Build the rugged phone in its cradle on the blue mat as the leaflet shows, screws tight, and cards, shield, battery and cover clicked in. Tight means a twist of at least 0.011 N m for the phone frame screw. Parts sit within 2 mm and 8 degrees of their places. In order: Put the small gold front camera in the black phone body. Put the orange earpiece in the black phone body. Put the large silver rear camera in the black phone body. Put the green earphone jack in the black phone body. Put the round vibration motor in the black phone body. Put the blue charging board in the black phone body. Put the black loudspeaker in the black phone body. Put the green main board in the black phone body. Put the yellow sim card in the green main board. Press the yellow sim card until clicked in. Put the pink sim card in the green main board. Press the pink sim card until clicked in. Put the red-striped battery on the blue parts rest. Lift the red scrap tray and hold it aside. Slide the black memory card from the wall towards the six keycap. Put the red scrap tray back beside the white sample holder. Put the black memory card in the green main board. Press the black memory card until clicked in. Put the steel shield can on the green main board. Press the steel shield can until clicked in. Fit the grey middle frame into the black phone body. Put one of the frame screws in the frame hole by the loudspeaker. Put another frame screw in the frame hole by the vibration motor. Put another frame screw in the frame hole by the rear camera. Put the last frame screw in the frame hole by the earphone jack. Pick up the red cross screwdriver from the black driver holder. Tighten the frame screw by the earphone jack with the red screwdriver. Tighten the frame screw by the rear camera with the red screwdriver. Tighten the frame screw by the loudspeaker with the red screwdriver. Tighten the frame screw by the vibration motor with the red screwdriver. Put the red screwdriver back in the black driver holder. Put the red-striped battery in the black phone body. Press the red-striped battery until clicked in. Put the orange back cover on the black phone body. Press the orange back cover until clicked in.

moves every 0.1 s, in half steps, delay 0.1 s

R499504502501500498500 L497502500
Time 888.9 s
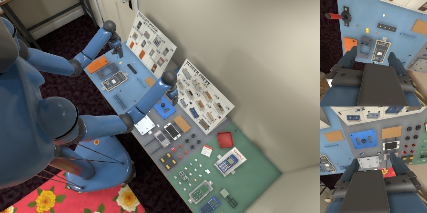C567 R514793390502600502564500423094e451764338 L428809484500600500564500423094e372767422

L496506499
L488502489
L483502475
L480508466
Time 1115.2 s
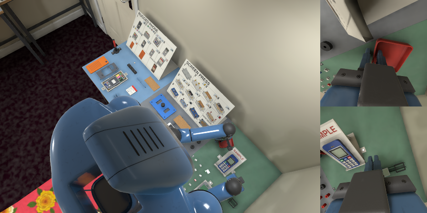C567 R610835278538591519545500410006e515812233 L596855343499600500600501508022e512796329

L497480498
L497466498
L498454499
L498456499
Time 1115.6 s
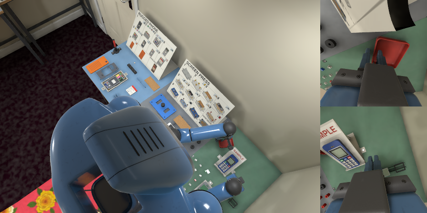C567 R610835278538591519545500410006e515812233 L596850343500600500600500508022e511796329

L498468499
L497484498
hold
hold
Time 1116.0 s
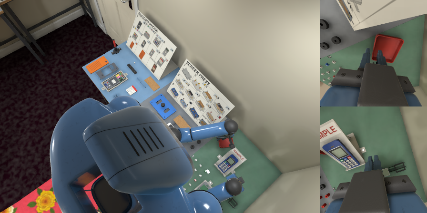C567 R610835278538591519545500410006e515812233 L596844343500600500600500508022e512795329

hold
hold
L499500497
hold
L499498497
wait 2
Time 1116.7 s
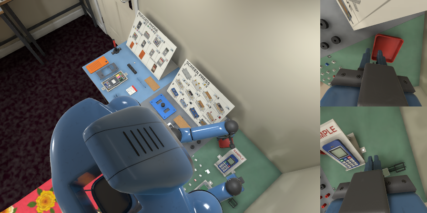C567 R610835278538591519545500410006e515812233 L596844343500600500600500508022e513795329

hold
R498500496 L497498498
R498488496e542490516 L497486498e534456513
R498470499e542472516 L497470498e534438513
R497458498e542462516 L497458498e536430514
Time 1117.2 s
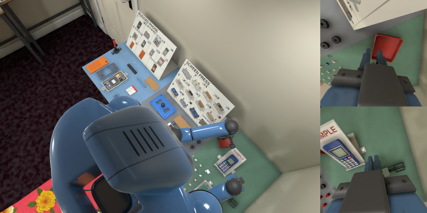C567 R610834278538591519545500410006e515811233 L596842343500600500600500508022e513794329

R498458496e544464517 L497454498e536430514
R498464496e542464516 L497460498e536432514
R497476498e539468517 L497474498e536436514
R497492498
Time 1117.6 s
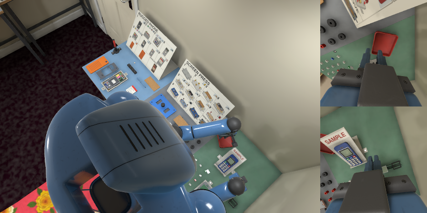C567 R610824278538591519545500410006e515802233 L596832343500600500600500508022e513785329

hold
L497500498
hold
hold
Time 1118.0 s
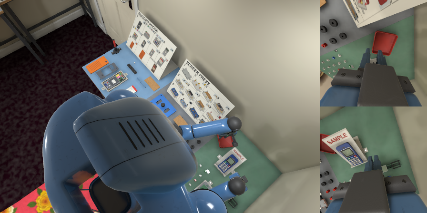C567 R610823278538591519545500410006e515799233 L596831343500600500600500508022e512783329

B499499500
B492497500
B480493500
B467489500
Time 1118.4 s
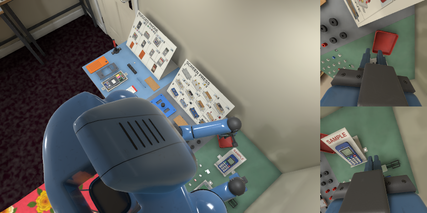C567 R609823277538591519545500410006e514799232 L595832342500600499600500508022e512783328

R492498487501500498500 B457485500
R490498486 B450482500
B446481500
B446481500
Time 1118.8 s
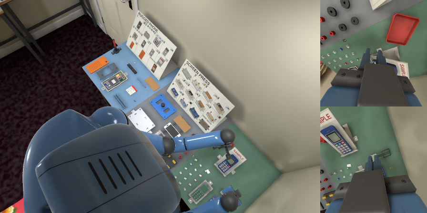C567 R597823258538590519545500410006e504799216 L583831323500600500600500508022e501783312

B448481500
B453483500
B461486500
B471490500
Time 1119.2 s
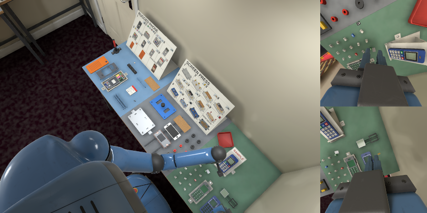C567 R584823238538590519545500410006e490799195 L570831303500600500600500508022e488783291

B482493500
hold
hold
hold
